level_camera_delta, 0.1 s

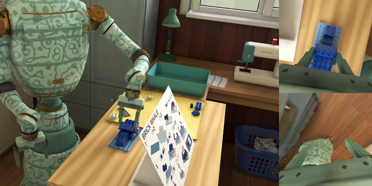R -413 866 1076, 0 100 0, -84 0 -55, 110. L -3 705 1163, -10 95 -31, -95 1 32, 62. Base. Camera 1579, 3 43 90, 100 -7 0

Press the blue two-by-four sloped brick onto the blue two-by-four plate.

R500500500 L500492498500500500490 B500500500
